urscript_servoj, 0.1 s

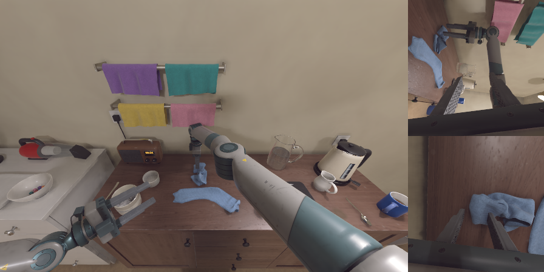R joints 77 -17 -99 11 93 -77 118, 768 43 142, 0 -1 -100, -100 -1 0, 55. L joints 53 84 -103 142 -91 -29 -115, 428 204 345, 66 -75 -5, 22 13 97, 64. Torso joints 752. Base. Head 0 35. Camera 143 4 802, 82 0 -58, 0 -100 0
servoj([1.3428, -0.2921, -1.7339, 0.1912, 1.6187, -1.3357, 2.0594]) # right
rq_move(146) # right
servoj([0.9242, 1.4678, -1.7967, 2.4778, -1.5808, -0.5086, -2.0075]) # left
rq_move(127) # left
set_torso([0.752])
set_base([0.000, 0.000, 0.0000])
set_head([0.0003, 0.6097])

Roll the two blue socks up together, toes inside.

servoj([1.3410, -0.2922, -1.7338, 0.1905, 1.6177, -1.3344, 2.0593]) # right
set_base([0.000, 0.000, 0.0001])
set_head([-0.0015, 0.6096])
